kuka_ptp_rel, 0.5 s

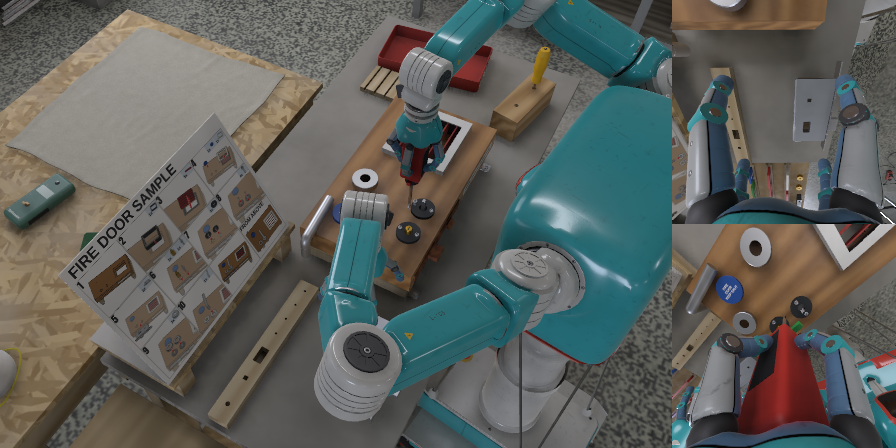R joints 118 17 -78 83 -64 86 79, 350 91 293, -1 1 -100, -98 -18 1, 35, tips 0 -24 121, 24 0 122, 0 24 122, -24 0 122. L joints 90 96 -83 141 -77 79 -65, 296 329 203, 0 0 -100, -60 -80 0, 126, tips 0 73 123, 73 0 123, 0 -73 123, -73 0 123. Torso joints 441. Base. Camera -56 842 1229, 37 -47 -80, -79 -62 -1

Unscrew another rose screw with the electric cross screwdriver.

R: PTP_REL {A1 1.48, A2 -5.67, A3 0.25, A4 -7.04, A5 0.31, A6 0.72, A7 -0.98}
R: GRIP(20.0)
L: PTP_REL {A1 -0.04, A2 0.02, A3 -0.02, A4 -0.05, A5 -0.02, A6 -0.02, A7 -0.08}
